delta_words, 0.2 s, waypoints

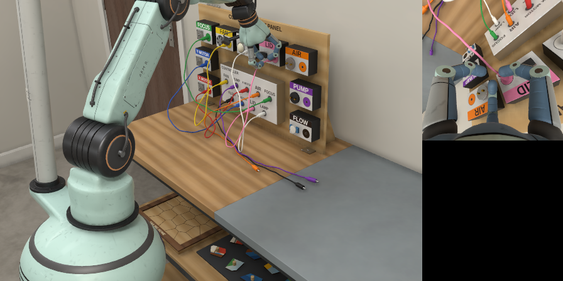R 137 528 1563, 32 92 23, 51 -37 77, 24, tips 0 -21 133, 17 10 133, -16 9 132. Base. Camera 828, -3 45 89, 100 7 0

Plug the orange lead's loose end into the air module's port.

R left 18 up 4 near 22 cw 5 tipleft 1 close 2t500502500i500500500m500500500 B500500500
